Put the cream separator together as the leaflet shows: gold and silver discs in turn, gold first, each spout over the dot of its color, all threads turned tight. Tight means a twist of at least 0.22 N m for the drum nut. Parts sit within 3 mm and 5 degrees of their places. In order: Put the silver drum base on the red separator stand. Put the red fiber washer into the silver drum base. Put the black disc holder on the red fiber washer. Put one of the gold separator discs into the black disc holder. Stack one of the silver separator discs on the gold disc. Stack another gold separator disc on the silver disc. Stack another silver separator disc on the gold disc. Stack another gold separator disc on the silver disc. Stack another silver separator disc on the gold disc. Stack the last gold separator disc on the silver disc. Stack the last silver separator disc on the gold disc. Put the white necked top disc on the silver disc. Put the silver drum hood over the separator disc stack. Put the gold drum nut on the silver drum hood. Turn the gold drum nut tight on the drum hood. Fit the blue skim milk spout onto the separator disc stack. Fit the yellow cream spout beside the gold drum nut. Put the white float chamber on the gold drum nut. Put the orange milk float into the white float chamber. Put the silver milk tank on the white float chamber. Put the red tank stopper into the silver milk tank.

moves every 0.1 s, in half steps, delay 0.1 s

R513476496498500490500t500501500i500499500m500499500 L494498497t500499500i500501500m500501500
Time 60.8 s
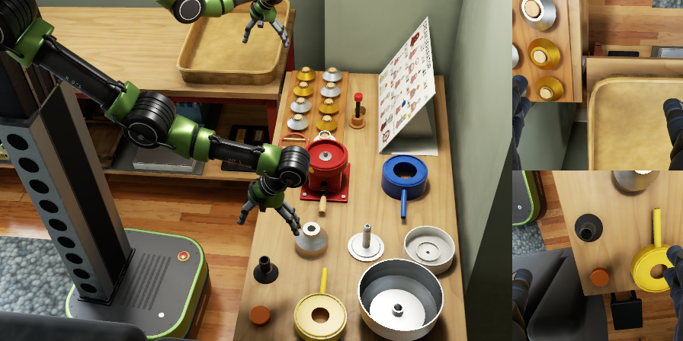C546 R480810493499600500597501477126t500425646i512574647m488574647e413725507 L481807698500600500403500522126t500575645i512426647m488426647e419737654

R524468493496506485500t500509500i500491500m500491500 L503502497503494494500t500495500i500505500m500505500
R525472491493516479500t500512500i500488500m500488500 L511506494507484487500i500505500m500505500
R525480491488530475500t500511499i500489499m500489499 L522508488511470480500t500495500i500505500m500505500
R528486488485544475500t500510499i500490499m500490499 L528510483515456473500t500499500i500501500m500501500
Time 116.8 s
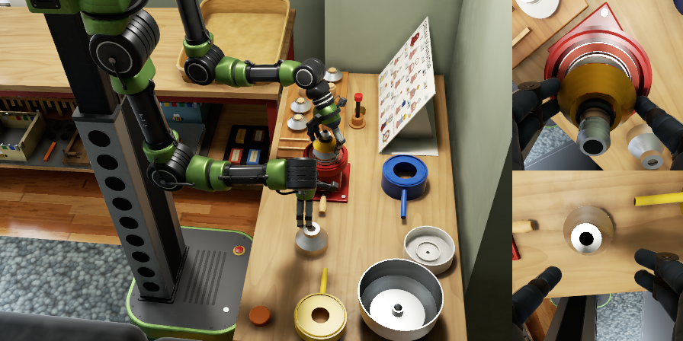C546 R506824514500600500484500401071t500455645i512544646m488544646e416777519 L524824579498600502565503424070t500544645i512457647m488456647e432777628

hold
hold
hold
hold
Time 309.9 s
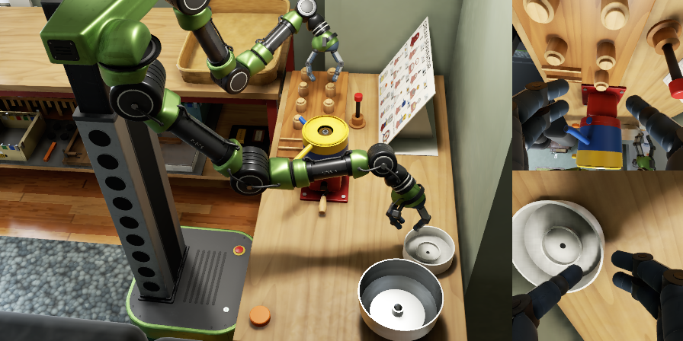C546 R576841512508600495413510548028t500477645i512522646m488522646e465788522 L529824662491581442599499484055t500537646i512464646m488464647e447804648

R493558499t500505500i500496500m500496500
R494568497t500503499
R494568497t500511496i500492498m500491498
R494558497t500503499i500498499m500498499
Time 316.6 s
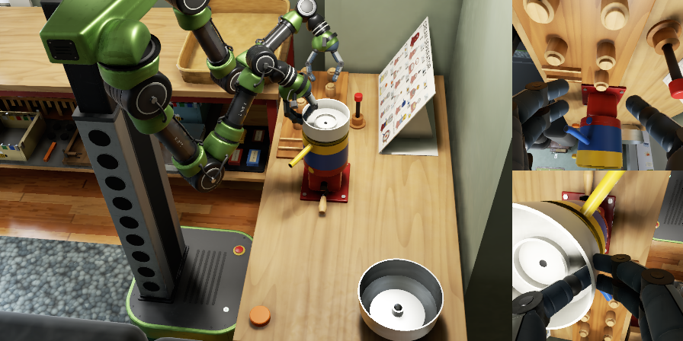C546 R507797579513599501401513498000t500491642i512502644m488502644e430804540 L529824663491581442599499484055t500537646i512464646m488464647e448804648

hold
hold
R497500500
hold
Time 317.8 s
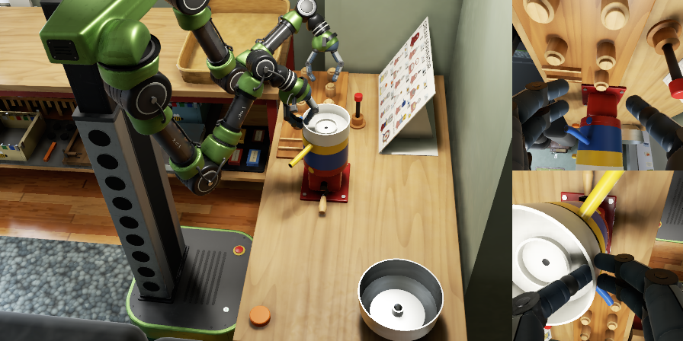C546 R507798579514599500401514500002t500487643i512506645m488506645e428804539 L529824663491581442599499484055t500537646i512464646m488464647e448804648

R503450408500520503500t500491502i500513502m500513502
R501480373500526503500t500497501m500508501
R496510354500528503500t500496501i500508501m500508501
R488536349500530506500t500488500i500514500m500514500
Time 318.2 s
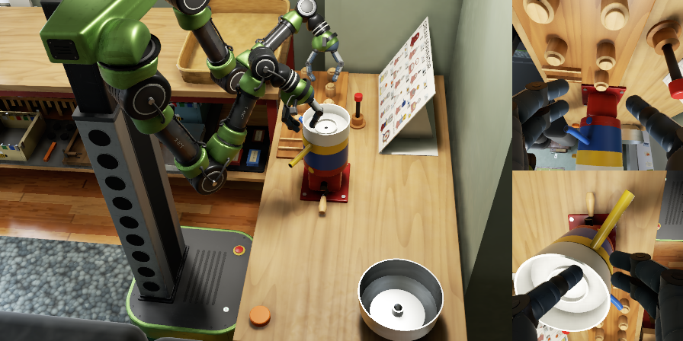C546 R508791563513599500401513511027t500477645i512520646m488521646e433803538 L529824663491581442599499484055t500537646i512464646m488464647e448804648

R482550349500532506500t500480501i500521500m500521500
R475558353500534506500t500480500i500520500m500520500
R471564358499536504500t500487500i500514500
R465568360500536506500
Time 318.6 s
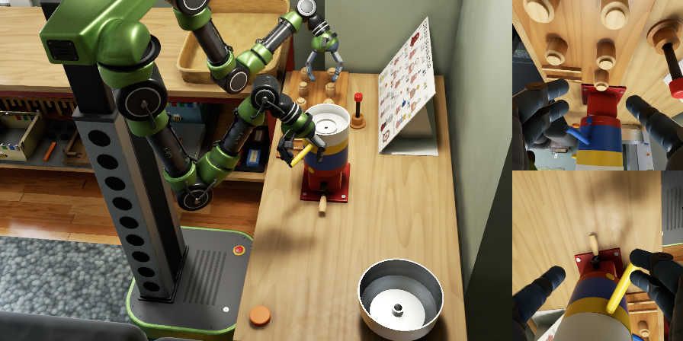C546 R505799537509600498405509530068t500457646i512541647m488542647e424807527 L529824662491581442599499484055t500537646i512464646m488464647e448804648

R461572362500536506500
R457574363501536504500
R453574365501538504500
R450576368501538504500
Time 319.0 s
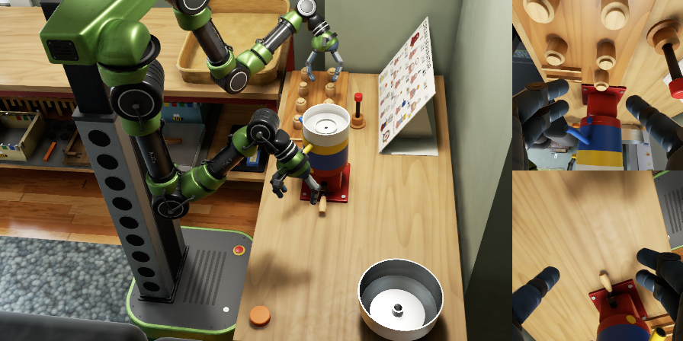C546 R499811514505600498413505550075t500453645i512546647m488545647e410808522 L529824662491581442599499484055t500537646i512464646m488464647e448804648

R447578368501536504500
R441580371500534503500
R437580372500534503500
R434580375500534503500
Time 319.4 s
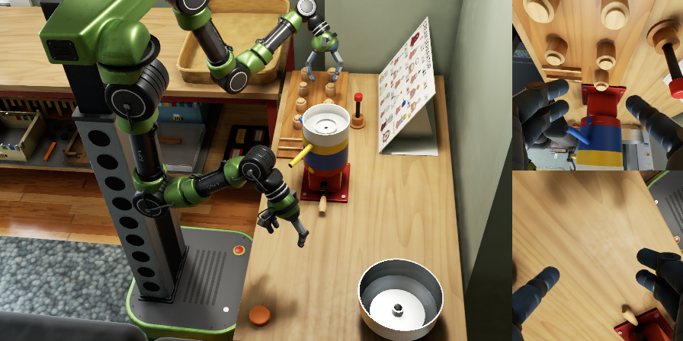C546 R490824491502600499426502567075t500453645i512546647m488545647e399808523 L529824662491581442599499484055t500537646i512464646m488464647e448804648

R433578377501532504500
R429578381501530504500
R429574386503528503500
R435564403501524501500
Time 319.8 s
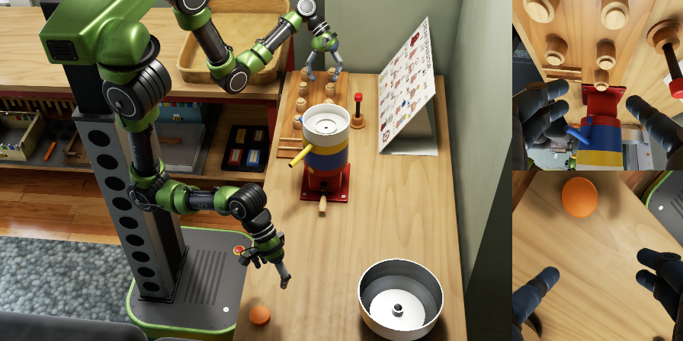C546 R479837471500600501440499580075t500453645i512546647m488545647e396807529 L529824662491581442599499484055t500537646i512464646m488464647e448804648

R447552423500518500500
R465532452499510501500
R481518476
hold
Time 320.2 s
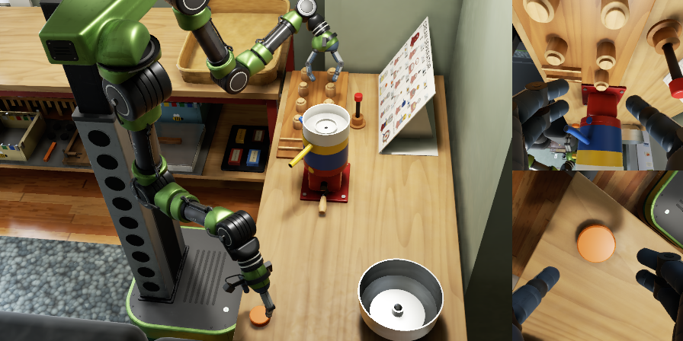C546 R471845459500600502448498586075t500453645i512546647m488545647e397807531 L529824662491581442599499484055t500537646i512464646m488464647e448804648

hold
hold
hold
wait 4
R496520499t500505500i500495500m500495500
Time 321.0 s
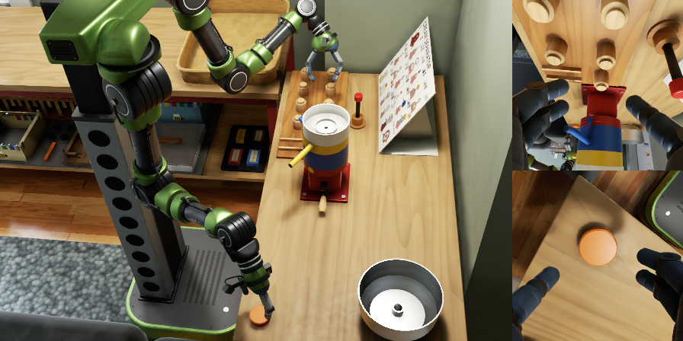C546 R471845458499600501448498586075t500453645i512546647m488545647e397807531 L529824662491581442599499484055t500537646i512464646m488464647e448804648

R496540499500498500500
R494562500t500501500i500499500m500500499
R496572499t500504500i500497500m500497500
R496570499t500501500i500499500m500499500
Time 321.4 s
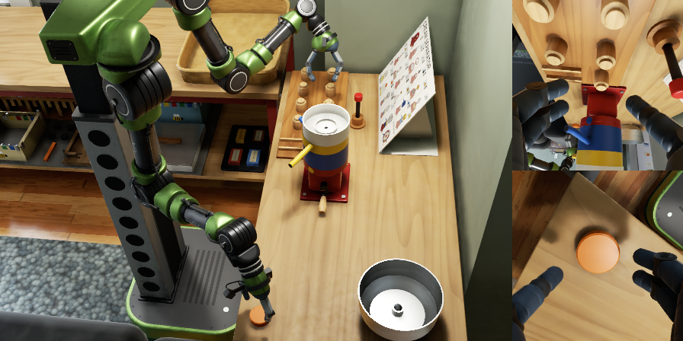C546 R470852458499600501448498585068t500457645i512542647m488542646e397807532 L529824662491581442599499484055t500537646i512464646m488464647e448804648

R496562499t500504500i500497500m500496500
R497540500t500503500i500497500m500497500
R497520500499502499500t500506500i500489500m500489500
R499506499t500505500m500495500
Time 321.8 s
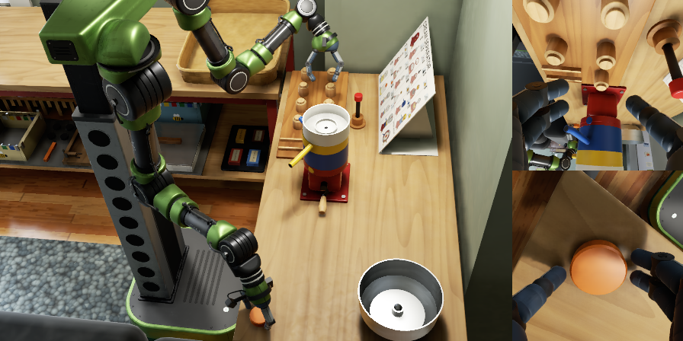C546 R470861458499600501448498585061t500461645i512539647m488539646e396807533 L529824662491581442599499484055t500537646i512464646m488464647e448804648

Rt500505500i500495500m500495500
Rt500505500i500497500m500496500
Rt500503500m500497500
Rt500505499i500494499m500495499
Rt500508498i500492498m500494499
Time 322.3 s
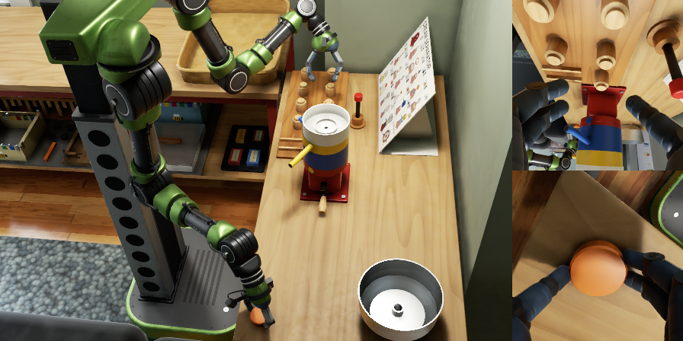C546 R470862458499600501449499586048t500466646i512532647m488532647e396807533 L529824662491581442599499484055t500537646i512464646m488464647e448804648

R497492500m500494499
R499470504501498499500t500509498i500492498m500493499
R505446518501494499500i500492499
R513428538500490500500
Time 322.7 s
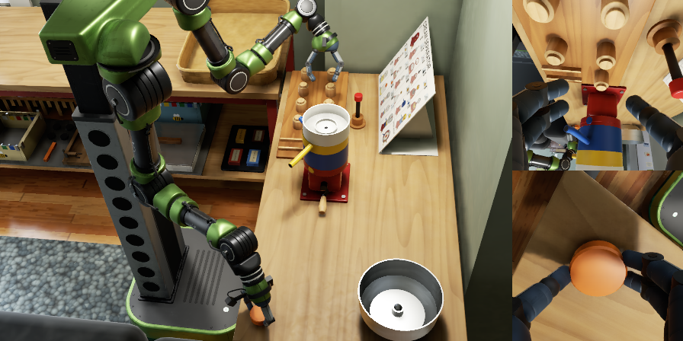C546 R471858459500600501448499585046t500468645i512530646m488531646e396807533 L529824662491581442599499484055t500537646i512464646m488464647e448804648

R524418559500486500500
R531414577501482501500
R537414589501480501500
R540416594501480501500
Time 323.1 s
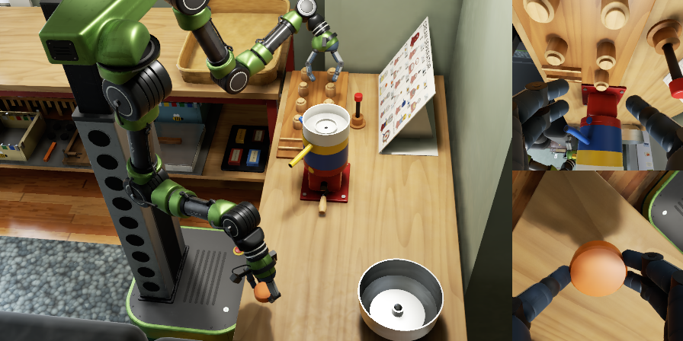C546 R475844469499600501441499581046t500468645i512531647m488531646e393807532 L529824662491581442599499484055t500537646i512464646m488464647e448804648

R542420597501478499500
R543422600501478499500
R543426603501478499500
R544428604503478500500
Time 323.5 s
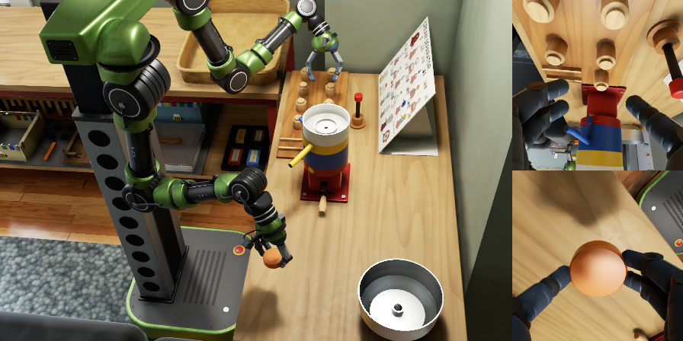C546 R483830486499600500431499572046t500468645i512531647m488531646e392807528 L529824662491581442599499484055t500537646i512464646m488464647e448804648

R545430605503476500500
R545430605503476500500
R545432608501476501500
R547434610500476500500
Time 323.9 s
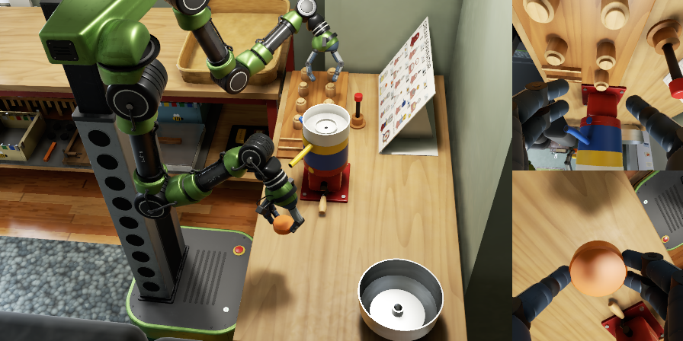C546 R491818504499600500422499562046t500468645i512531647m488531646e400808522 L529824662491581442599499484055t500537646i512464646m488464647e448804648

R547436610500474500500
R547436610503474500500
R547438610503476500500
R548440611503476500500
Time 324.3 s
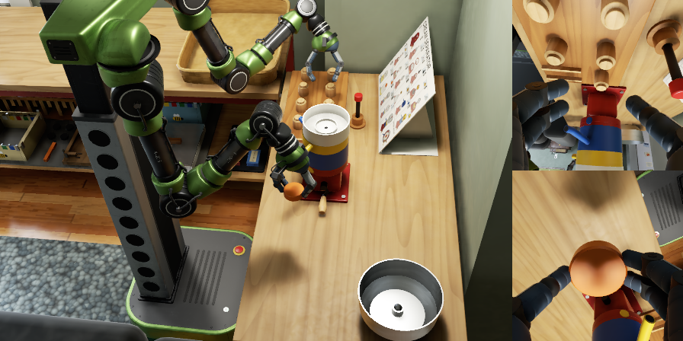C546 R499806523499600500413499550046t500468645i512531647m488531646e415808522 L529824662491581442599499484055t500537646i512464646m488464647e448804648

R547442612501476499500
R547444612500476500500
R547448612500478500500
R548450614501478501500
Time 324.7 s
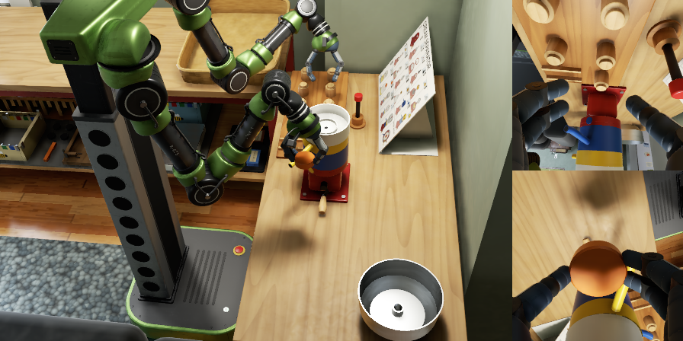C546 R508796542499600500407499537046t500468645i512531647m488531646e432805530 L529824663491581442599499484055t500537646i512464646m488464647e448804648

R548454617503478500500
R550458618501480499500
R548470614501480499500
R547484610501482499500
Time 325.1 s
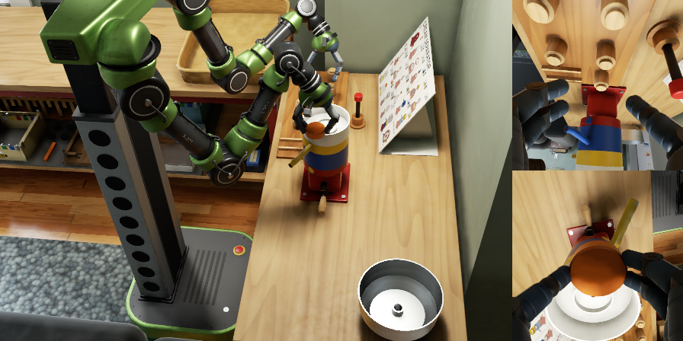C546 R517788563498600500403498525046t500468645i512531647m488531646e445798541 L529824663491581442599499484055t500537646i512464646m488464647e448804648

R538506593501484499500
R525526566501488499500
R513534538
R504524515
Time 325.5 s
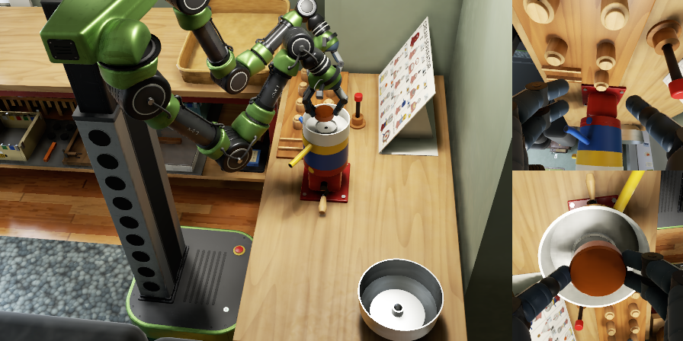C546 R523789578498600500401498517046t500468645i512531647m488531646e451793549 L529824663491581442599499484055t500537646i512464646m488464647e447804648

hold
hold
hold
R499514499500500500500
R500526497
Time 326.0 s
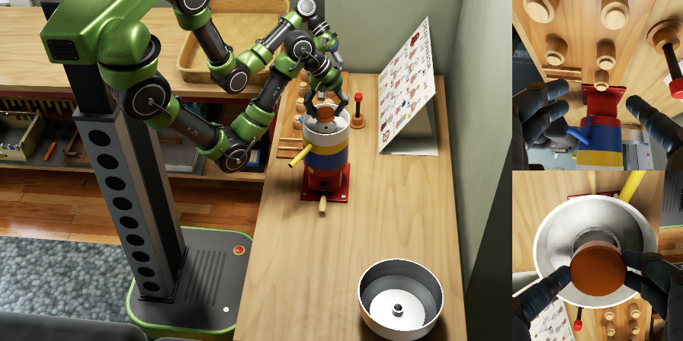C546 R524792579499600500401499516046t500468645i512531647m488531646e450794549 L529824662491581442599499484055t500537646i512464646m488464647e447804648

R500536497499500501500
R497538497
R496538499
R496536499
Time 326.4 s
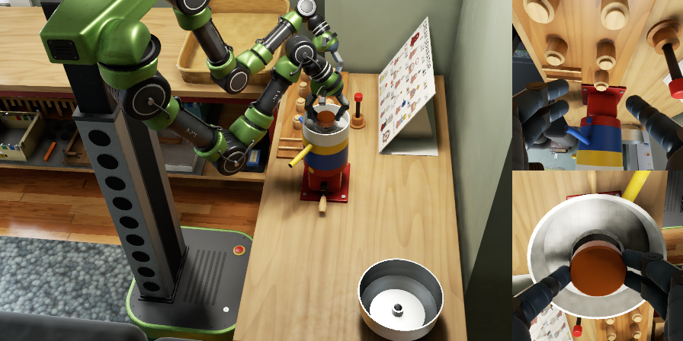C546 R524796579498600500401498516046t500468645i512531647m488531646e448795547 L529824663491581442599499484055t500537646i512464646m488464647e447804648

R497524500
hold
hold
hold
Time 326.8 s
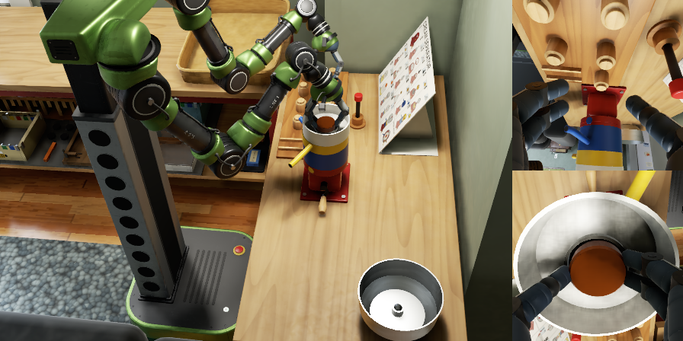C546 R524801579498600500401498516046t500468645i512531647m488531646e446797546 L529824663491581442599499484055t500537646i512464646m488464647e447804648

Rt500506499i500494499m500495499
Rt500502500i500498500m500498500
Rt500499500i500501500m500501500
R497498497t500498500i500502500m500502500
R498476493t500497500i500504500m500504500
R501450484500502500500t500496500i500505500m500505500
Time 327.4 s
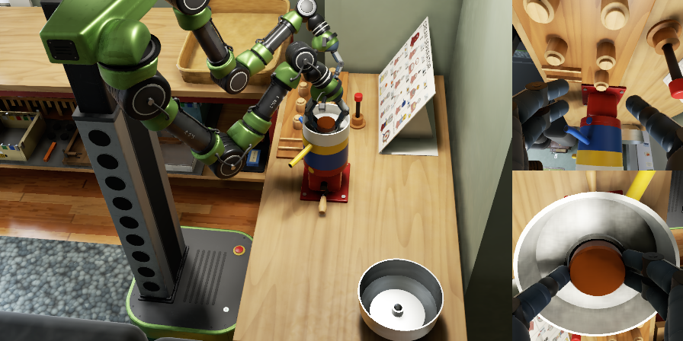C546 R524801579498600500401498516049t500466645i512532647m488532647e446796546 L529824663491581442599499484055t500537646i512464646m488464647e448804648

R512436450500506500500t500489500i500513500m500512500
R523438413500510500500t500489500i500512500m500511500
R534464376500514500500
R539490357500514500500m500504500
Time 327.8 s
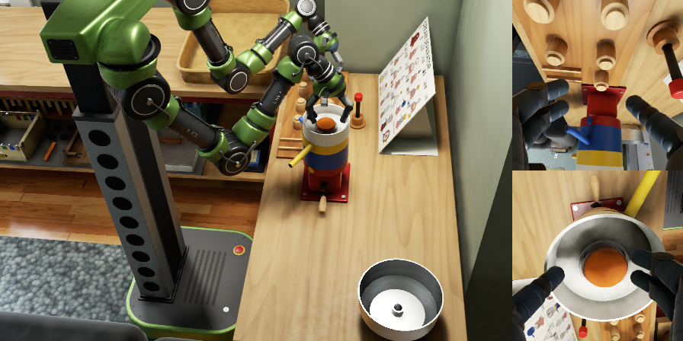C546 R526792573498600500402498519069t500456645i512542647m488542647e451794546 L529824663491581442599499484055t500537646i512464646m488464647e448804648

R542518348500516500500
R540532349500516500500t500505500i500496500m500496500
R540542352499518499500i500495500m500495500
R539550354499518499500t500505500m500495500
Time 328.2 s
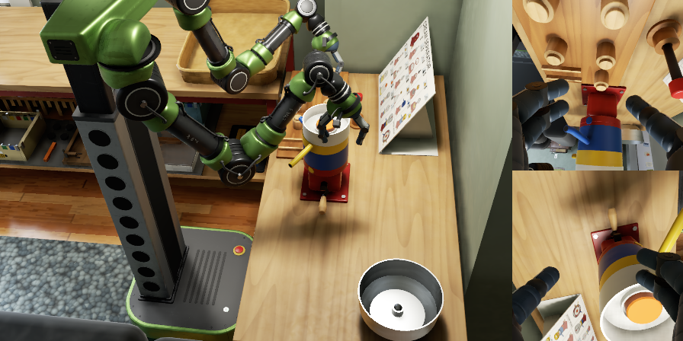C546 R534793548497600500404497528074t500454645i512545647m488545647e454795535 L529824662491581442599499484055t500537646i512464646m488464647e447804648

R539556354499518499500t500505500i500495500m500495500
R539560354500518497500t500505500i500495500m500495500
R539562357500518497500t500501500i500499500m500499500
R537566358500518497500t500505500i500497500m500496500
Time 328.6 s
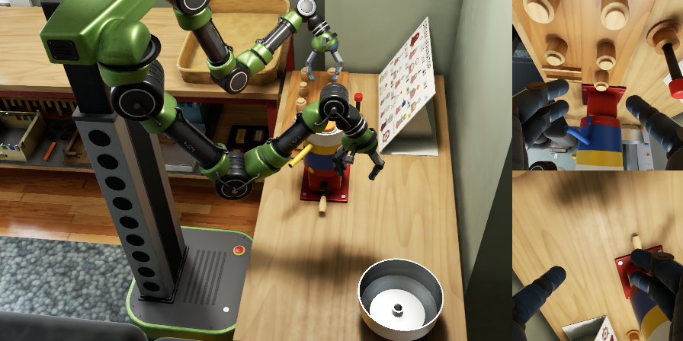C546 R542801523498600501407498538061t500461645i512539647m488538647e454796525 L529824663491581442599499484055t500537646i512464646m488464647e447804648

R538568361499518499500t500502500m500498500
R536572362499518499500t500503500i500497500m500497500
R538574364499518499500t500499500i500499500m500499500
R538576364499518499500
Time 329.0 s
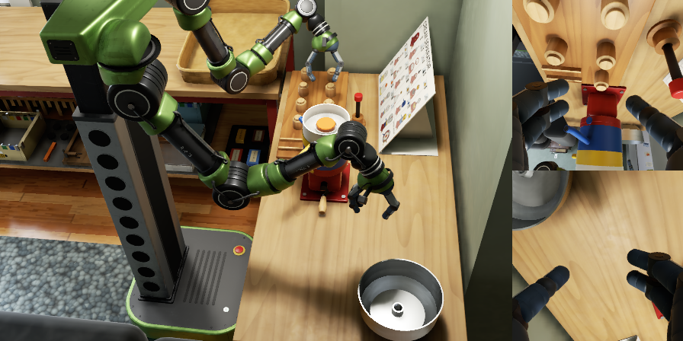C546 R549813499498600501412498548055t500464645i512536647m488536647e454796516 L529824662491581442599499484055t500537646i512464646m488464647e447804648

R538578366499516499500t500499500m500501500
R535582369500516497500
R534586376500514497500
R531586385499514499500
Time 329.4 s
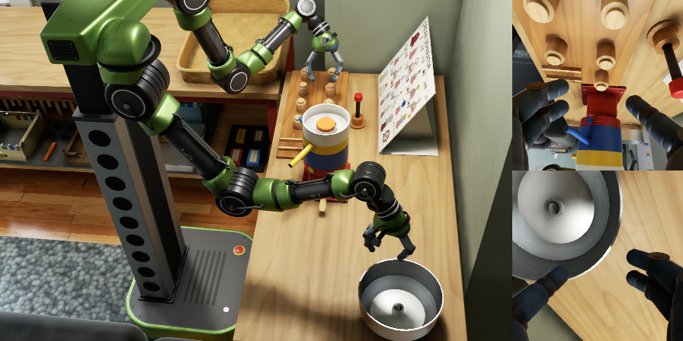C546 R556827476498600501417497556056t500463645i512536647m488536647e458792507 L529824662491581442599499484055t500537646i512464646m488464647e447804648

R524580406499512499500
R515570433
R507546465
R500522486499502499500
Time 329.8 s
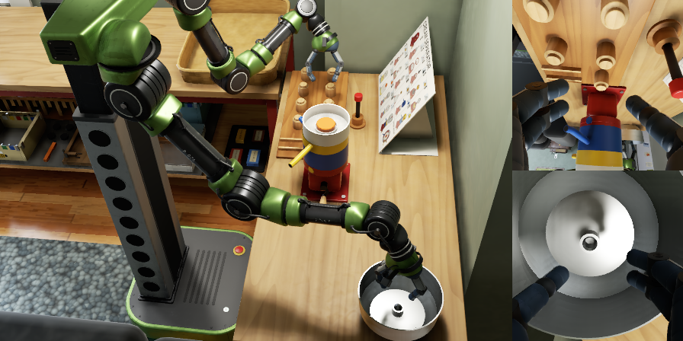C546 R561841458498600502422497562056t500463645i512536647m488536647e464787500 L529824662491581442599499484055t500537646i512464646m488464647e447804648

hold
R497500500
hold
hold
R496516501t500505500i500495500m500495500
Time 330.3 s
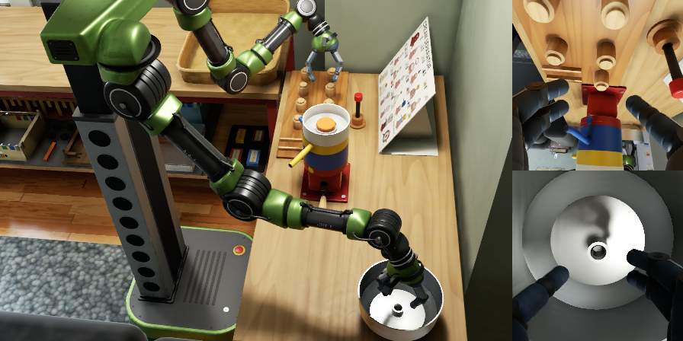C546 R562844456498600501422498563056t500463645i512536647m488536647e465786499 L529824662491581442599499484055t500537646i512464646m488464647e447804648

R496532501499498499500
R494552500t500505500i500495500m500495500
R494562500t500505500i500495500m500495500
R493562502i500497499m500497499
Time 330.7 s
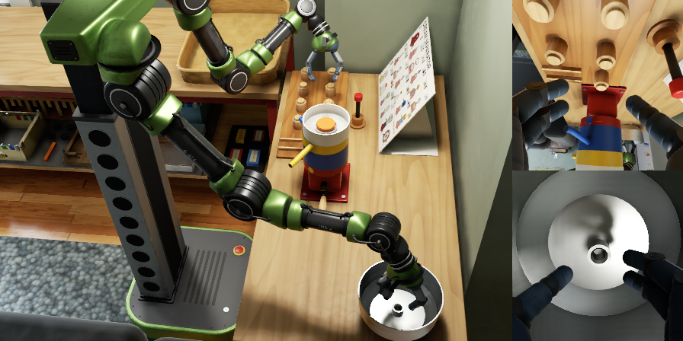C546 R562848456499600501422498562047t500467645i512532647m488532647e465786499 L529824662491581442599499484055t500537646i512464646m488464647e447804648

R493552502t500512497i500490498m500491498
R493534502500502500500t500506500i500493500m500493500
Rt500510501i500489501m500489501
Rt500508502i500490501m500490501
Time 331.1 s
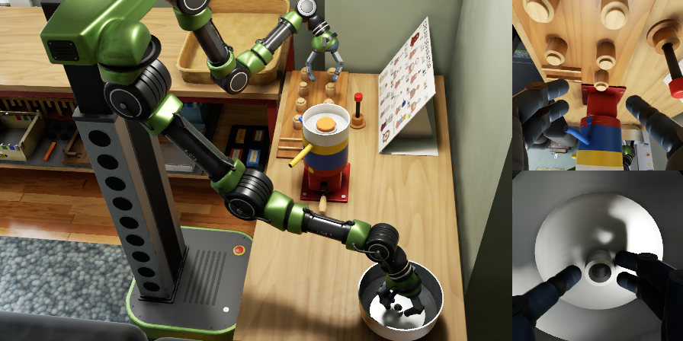C546 R562858456499600501422498562030t500477644i512524646m488524646e466785499 L529824662491581442599499484055t500537646i512464646m488464647e447804648

Rt500509497i500492498m500493498
Rt500518491i500485494m500486494
Rt500527485i500479490m500479490
hold
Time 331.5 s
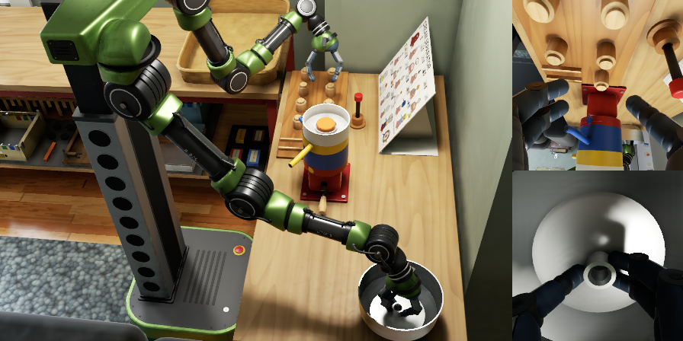C546 R562859456499600501422498563020t500481645i512518647m488519646e466784499 L529824662491581442599499484055t500537646i512464646m488464647e447804648

Rt500528486i500477490m500477491
hold
hold
hold
hold
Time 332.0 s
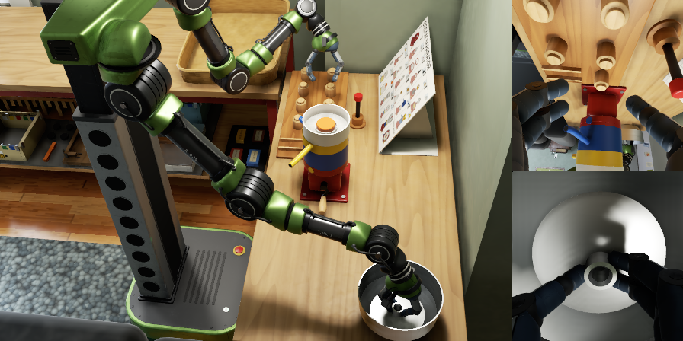C546 R562859456498600501422498563018t500483644i512518646m488518646e466784498 L529824662491581442599499484055t500537646i512464646m488464647e447804648

R494494500
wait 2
R494492503 L497498500
R494484503e532456490 L497490500e518482507
R493470502e532442490 L497476500e518470507
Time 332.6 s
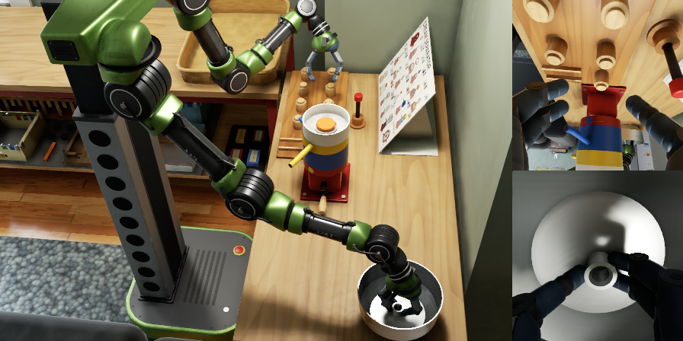C546 R562858456498600501422498563018t500483644i512518646m488518646e466784498 L529824662491581442599499484055t500537646i512464646m488464647e447804648

R494456500e534426488 L496462501e518454507
R493442502e532422490 L496448501e518446507
R493432502e531420491 L496440501e520442508
R493432502e531418491 L497438500e521440507
